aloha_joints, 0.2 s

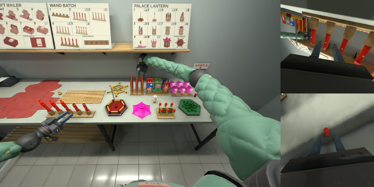R joints 78 26 -80 65 75 -80 60, 1022 -153 74, 16 6 -98, 37 92 12, 40. L joints 64 92 -104 128 -91 -27 158, 592 415 81, 85 -52 -10, 53 85 0, 36. Torso joints 624. Base. Camera 144 -9 610, 74 -11 -67, -15 -99 0
[1.120, 1.610, -1.815, 2.234, -1.594, -0.479, 2.757, 0.33, 1.363, 0.452, -1.393, 1.129, 1.309, -1.391, 1.055, 0.36, 0.624, 0.000, 0.000, 0.000]

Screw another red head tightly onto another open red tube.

[1.119, 1.609, -1.815, 2.234, -1.594, -0.479, 2.758, 0.33, 1.364, 0.406, -1.410, 1.041, 1.339, -1.441, 0.899, 0.29, 0.624, 0.000, 0.000, 0.000]
